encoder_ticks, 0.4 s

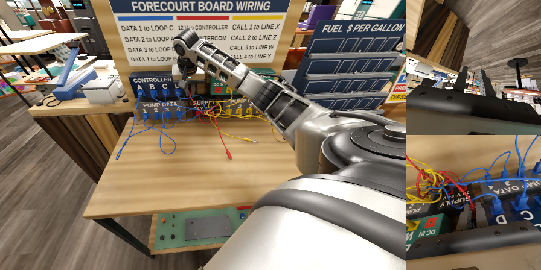R joints 67 45 -46 80 48 -100 54, 574 -378 182, 30 -22 -93, 58 81 0, 13. L joints 69 84 -55 129 68 -74 47, 445 329 242, 65 0 -76, 0 100 0, 27. Torso joints 443. Base. Head -40 43. Camera 103 -53 472, 56 -47 -68, -64 -77 0
2805,2561,1527,2955,2596,906,2662,13,2828,2999,1421,3518,2823,1211,2580,27,443,0,0,2048,1594,2537

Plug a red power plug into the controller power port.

2814,2550,1524,2912,2582,935,2638,0,2829,2992,1420,3514,2820,1207,2580,27,443,0,0,2048,1595,2537
